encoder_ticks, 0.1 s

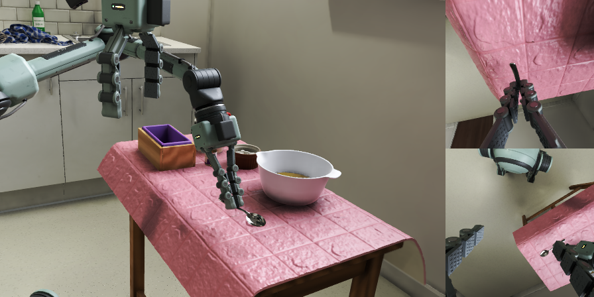R joints 134 4 -100 72 -47 98 -112, 474 85 288, 0 0 -100, 0 100 0, 116. L joints -51 114 50 107 102 -55 -6, 590 287 68, 39 -26 -88, 64 76 6, 6. Torso joints 234. Camera 736 -458 444, -21 92 -34, 97 25 7
3570,2094,915,2873,1517,3161,772,116,1471,3344,2622,3270,3213,1420,1985,6,234

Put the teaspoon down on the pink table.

3570,2093,915,2872,1517,3162,771,116,1464,3354,2556,3256,3276,1502,1911,0,234
